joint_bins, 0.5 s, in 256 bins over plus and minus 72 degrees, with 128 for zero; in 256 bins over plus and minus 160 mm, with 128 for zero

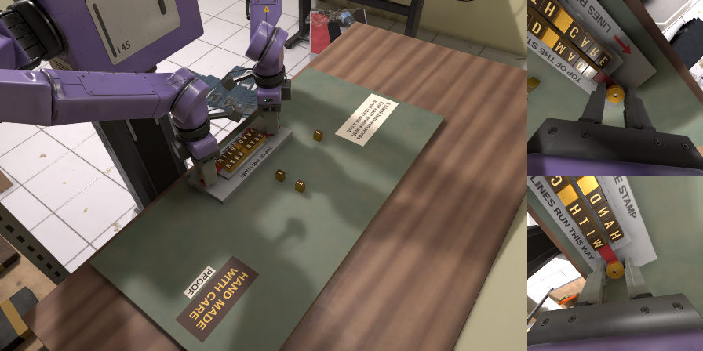R joints 116 35 53 125 -64 -72 -153, 379 -109 52, 0 0 -100, 96 -28 0, 31. L joints 141 2 28 120 -29 -36 100, 398 96 52, 0 0 -100, -59 81 0, 31. Torso joints 712. Camera 871 -423 687, -46 46 -76, 76 64 -8

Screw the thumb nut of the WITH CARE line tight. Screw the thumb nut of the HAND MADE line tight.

131 126 125 128 129 132 150 36 125 134 131 128 118 124 113 37 128
